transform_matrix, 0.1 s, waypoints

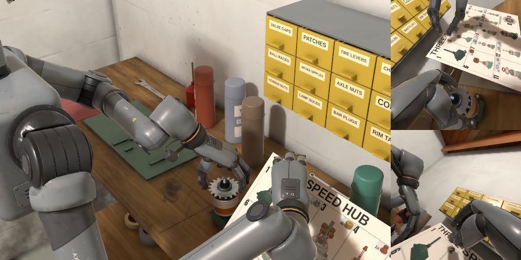R 472 -359 1131, 62 55 -56, 40 39 83, 12, tips 17 32 124, 25 61 124, 6 61 124, -14 61 121. L 442 -195 1020, 6 5 -100, -74 67 -1, 70, tips 16 -5 123, 28 -92 124, 6 -92 125, -13 -42 59. Base. Camera -139 -918 1780, 48 68 -54, 80 -60 -5
right matrix: -0.677 0.401 0.617 0.472 0.736 0.390 0.554 -0.359 -0.019 0.829 -0.559 1.131; gripper: 0.012; thumb: 0.017 0.032 0.124; index: 0.025 0.061 0.124; middle: 0.006 0.061 0.124; ring: -0.014 0.061 0.121
left matrix: -0.666 -0.743 0.063 0.442 -0.741 0.669 0.054 -0.195 -0.083 -0.011 -0.997 1.020; gripper: 0.070; thumb: 0.016 -0.005 0.123; index: 0.028 -0.092 0.124; middle: 0.006 -0.092 0.125; ring: -0.013 -0.042 0.059
base: 0.000 0.000 0.000

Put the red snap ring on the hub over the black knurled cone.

right thumb: 0.017 0.032 0.123; index: 0.025 0.061 0.125; middle: 0.006 0.061 0.125
left matrix: -0.667 -0.742 0.060 0.442 -0.741 0.670 0.052 -0.195 -0.079 -0.010 -0.997 1.070; thumb: 0.017 -0.005 0.123; index: 0.028 -0.090 0.125; middle: 0.006 -0.090 0.125; ring: -0.013 -0.041 0.065
base: 0.000 0.000 0.001
